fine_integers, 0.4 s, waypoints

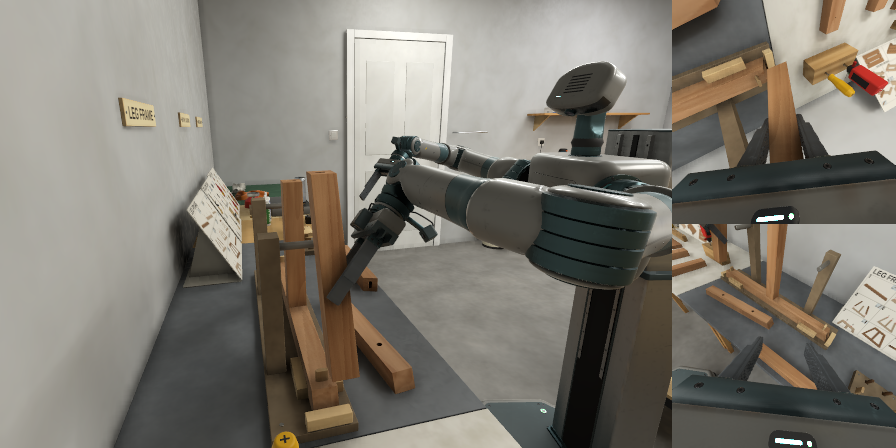R 539 -317 278, 55 54 -64, 72 -69 3, 77. L 672 321 231, 57 43 -69, -23 90 37, 43. Base. Camera 664 898 514, 0 -97 -26, -100 0 -1
53873,-31718,27755,-23843,-10349,-11379,7743,67234,32090,23144,-1308,24096,5744,4344,0,0,0

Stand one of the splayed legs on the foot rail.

53833,-32466,27596,-23962,-10553,-11604,7743,67786,31947,22714,-1270,24071,5692,3343,-1,-3,0
